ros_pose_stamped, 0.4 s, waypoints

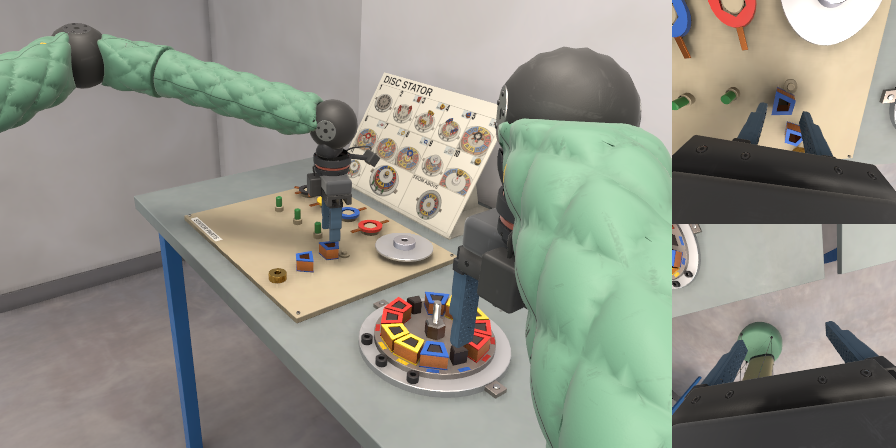R 587 -430 1124, 0 0 -100, 0 -100 0, 110. L 835 194 922, 0 0 -100, -34 -94 0, 46. Camera 244 -657 1437, 52 73 -44, 82 -57 2
right_pose: {position: {x: 0.5865, y: -0.4302, z: 1.1236}, orientation: {x: -1.000, y: 0.000, z: 0.001, w: 0.000}}
right_gripper: {position: 0.1100}
left_pose: {position: {x: 0.8350, y: 0.1937, z: 0.9220}, orientation: {x: -0.985, y: 0.173, z: 0.002, w: 0.001}}
left_gripper: {position: 0.0463}

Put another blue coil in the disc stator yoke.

right_pose: {position: {x: 0.5865, y: -0.4301, z: 1.1236}, orientation: {x: -1.000, y: 0.000, z: 0.001, w: 0.000}}
left_pose: {position: {x: 0.8356, y: 0.1927, z: 0.8836}, orientation: {x: -0.985, y: 0.173, z: 0.000, w: 0.000}}
